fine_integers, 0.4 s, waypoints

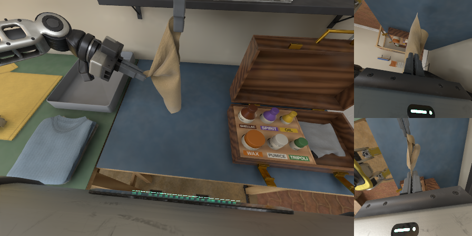R 421 29 350, 0 3 -100, 100 -2 0, 2. L 423 139 207, 1 -84 -54, 100 2 -1, 2. Base. Head 5 58. Camera 109 6 486, 53 5 -85, 9 -100 0
42142,2920,35034,-22227,-21832,-356,175,42297,13882,20741,15963,16342,-8779,232,0,0,0,868,10109

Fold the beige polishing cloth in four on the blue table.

42142,2914,35234,-22199,-21817,-413,0,42326,11656,18884,15722,16129,-9043,1869,4,-4,-3,866,10104
